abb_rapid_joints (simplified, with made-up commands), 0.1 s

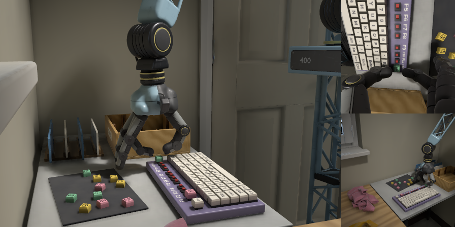R joints 31 47 21 113 -34 29 32, 620 -143 47, -5 2 -100, 95 -31 -6, 22, tips 0 -26 158, 30 99 175, 0 19 160, -30 94 176. Torso joints 535. Base. Camera 1053 587 306, -54 -82 -18, -84 54 0
MoveAbsJ [31.4,47.4,21.1,113.4,-33.7,28.6,32.4], v10, fine, tool0;
g_MoveTo 22.1;
Set_thumb [0.0,-26.1,158.3];
Set_index [30.3,98.8,175.1];
Set_middle [0.0,19.3,160.5];
Set_ring [-30.3,94.4,176.2];
Set_torso [534.8];
Set_base [0.0,0.0,0.0];

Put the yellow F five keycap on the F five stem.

MoveAbsJ [29.5,46.4,19.3,112.9,-29.6,27.8,39.4], v80, fine, tool0;
g_MoveTo 19.2;
Set_thumb [0.0,-22.8,158.1];
Set_index [30.3,118.9,162.2];
Set_middle [0.0,19.4,160.4];
Set_ring [-30.3,116.2,163.8];
